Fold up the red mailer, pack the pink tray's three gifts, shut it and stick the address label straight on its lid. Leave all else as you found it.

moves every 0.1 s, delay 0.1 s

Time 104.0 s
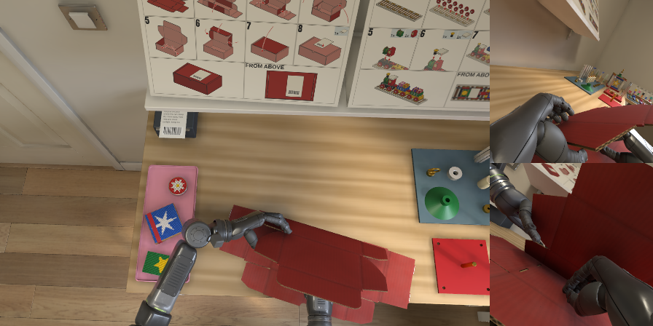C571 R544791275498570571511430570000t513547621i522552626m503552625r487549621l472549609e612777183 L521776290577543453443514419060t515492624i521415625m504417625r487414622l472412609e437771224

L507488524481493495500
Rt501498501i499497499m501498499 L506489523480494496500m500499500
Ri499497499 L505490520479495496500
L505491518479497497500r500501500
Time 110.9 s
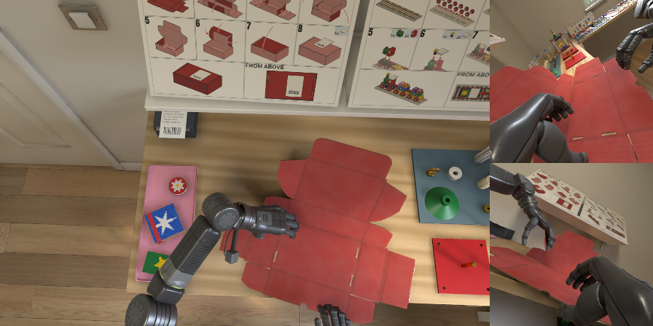C571 R549787242487567573518429568032t515523624i521570626m504571625r487571622l473573609e625781162 L524777293513599495401513497069t515495624i521411625m504411625r488410622l473411609e447759244

L554510486512508514500
L537506490508506509500
L517502495
hold
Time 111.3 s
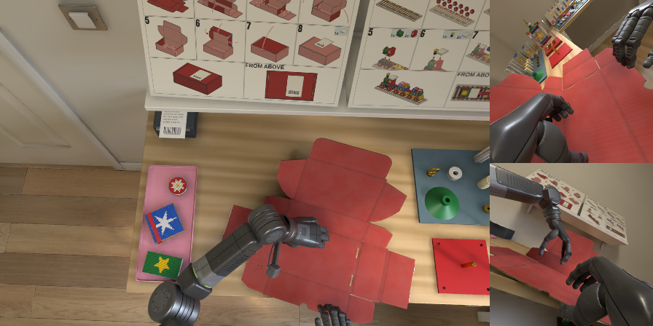C571 R549787243487567573518429568032t515523624i521570626m504571625r487571622l473573609e624781162 L539780290500600505400500505069t515495624i521411625m504411625r488410622l473411609e457759248

R499499499 L499499499
hold
hold
L502516500500502500500
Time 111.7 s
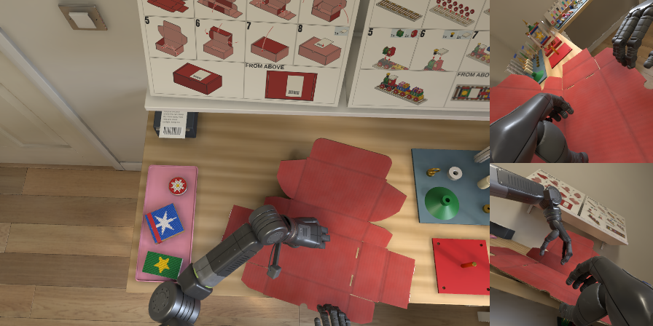C571 R549787243487567573518429568032t515523624i521570626m504571625r487571622l473573609e624781162 L538780289500600505400500505069t515495624i521411625m504411625r488410622l473411609e458760248

R500501500 L504532501500503500500
R500511504500502500500 L503537500500503500500
R500520509500504500500 L502525500
R501518511500504500500 L501513499
